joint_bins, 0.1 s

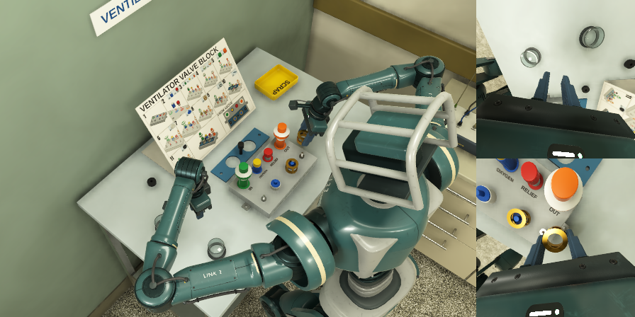R joints 94 53 -100 120 -94 69 5, 414 -157 102, 13 21 -97, 88 -47 2, 41. L joints 86 72 -79 123 -87 96 -42, 365 300 153, 0 0 -100, 100 -4 0, 24. Torso joints 408. Base. Camera -213 564 1299, 47 -33 -82, -59 -81 -1

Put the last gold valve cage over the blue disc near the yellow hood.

130 116 130 133 127 130 145 87 128 128 128 128 128 128 128 55 128 128 128 128
